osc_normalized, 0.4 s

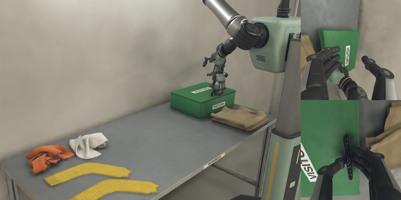R 518 -49 153, 0 0 -100, -99 -17 0, 12, tips 0 -15 145, 23 14 147, 0 14 147, -23 14 147. L 467 108 353, 64 10 -76, 75 15 65, 55, tips 0 37 145, 23 -35 146, 0 -35 146, -23 -35 147. Base. Camera -944 1444 814, 80 -50 -34, -53 -85 2

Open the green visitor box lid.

[0.000, 0.000, 0.000, 0.000, 0.000, 0.000, 0.97, 0.000, 0.001, 0.012, 0.000, -0.019, 0.001, 0.000, -0.011, 0.001, 0.000, -0.016, 0.001, 0.000, 0.000, 0.000, 0.000, 0.000, 0.000, 0.12, 0.000, 0.000, 0.000, 0.000, 0.000, 0.000, 0.000, 0.000, 0.000, 0.000, 0.000, 0.000, 0.000, 0.000, 0.000]
